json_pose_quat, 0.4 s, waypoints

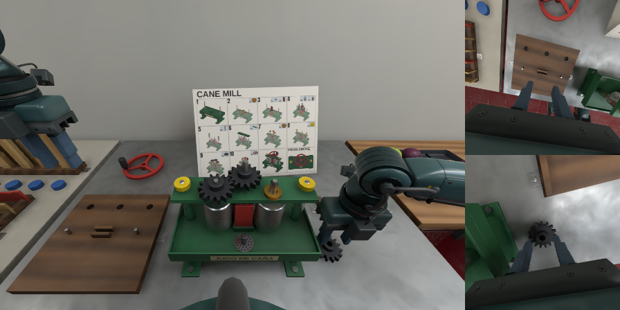R 324 -230 34, 1 0 -100, 0 -100 0, 43. L 383 330 212, 0 0 -100, 1 -100 0, 37. Base. Head 0 38. Camera 116 0 434, 79 0 -61, 0 -100 0
{"right": {"position": [0.324, -0.230, 0.034], "rotation": [0.000, 1.000, 0.002, 0.003], "gripper": 0.043}, "left": {"position": [0.383, 0.330, 0.212], "rotation": [0.002, 1.000, 0.004, -0.002], "gripper": 0.037}, "base": [0.000, 0.000, 0.000], "head": [0.002, 0.660]}

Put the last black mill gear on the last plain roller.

{"right": {"position": [0.327, -0.230, 0.006], "rotation": [0.001, 1.000, 0.001, 0.004]}, "head": [0.000, 0.660]}
